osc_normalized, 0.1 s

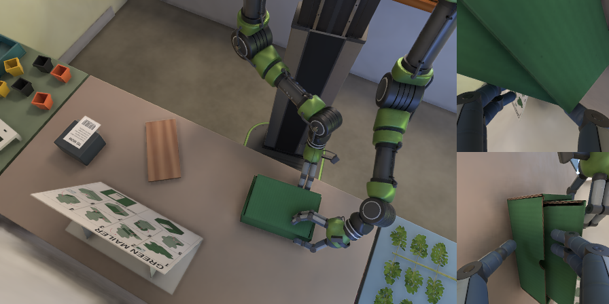R 396 56 935, 79 0 -62, 62 0 79, 51, tips 0 -34 146, 12 35 147, -12 34 146. L 552 70 951, 14 -92 -36, 70 35 -62, 51, tips 0 34 145, 12 -35 147, -12 -33 146. Base. Camera 820 -75 1936, -42 -13 -90, -30 95 1

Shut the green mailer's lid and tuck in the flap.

[-0.026, -0.134, 0.050, -0.003, -0.019, -0.013, 0.13, 0.000, 0.000, 0.000, 0.000, 0.000, 0.000, 0.000, 0.000, 0.000, -0.007, -0.003, -0.011, -0.006, -0.086, 0.009, 0.27, 0.000, 0.000, 0.000, 0.000, 0.000, 0.000, 0.000, 0.000, 0.000, 0.000, 0.000, 0.000]
